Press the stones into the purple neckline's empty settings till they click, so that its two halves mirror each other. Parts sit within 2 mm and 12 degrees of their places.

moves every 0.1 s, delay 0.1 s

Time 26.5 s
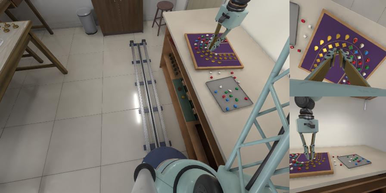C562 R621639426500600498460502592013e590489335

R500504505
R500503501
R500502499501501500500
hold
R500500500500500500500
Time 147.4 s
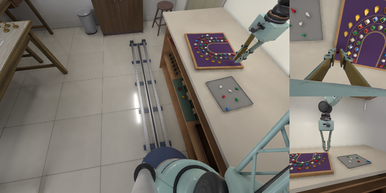C562 R656637402500600498493502600015e610482319

R501508531502503499500
R501508521502502500500
R501507512502501500500
R501505504
R500504501
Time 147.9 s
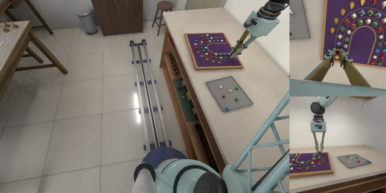C562 R657641410500600500496500600015e611488325

hold
hold
hold
R500505500
R500509500
R500510500
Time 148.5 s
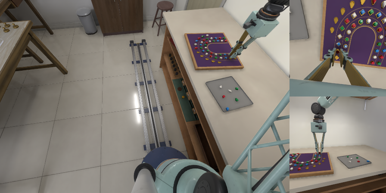C562 R657642410500600500496500600015e611489326

R500505500
R500503500
R500503500
R500506500
R500509500
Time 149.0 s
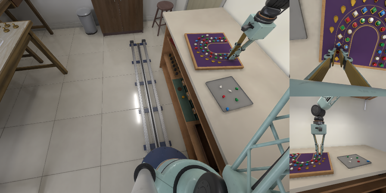C562 R657645410500600500496500600015e611490326

R500513500
R500516500
R500519500
R500522500
R500523500
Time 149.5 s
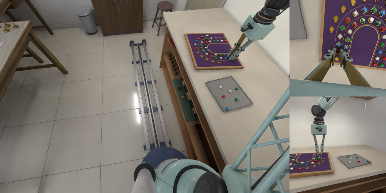C562 R657645410500600501496499600015e612490327

hold
hold
R500512500
R500503500500500501510
R500501500500500500508
